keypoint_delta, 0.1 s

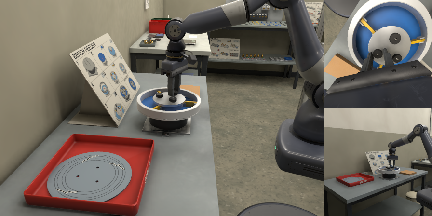R 50 363 924, 0 100 -1, -56 -1 -83, 31. Camera 479, 1 42 91, 100 -1 0

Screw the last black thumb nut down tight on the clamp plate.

R500500500493500509508500490
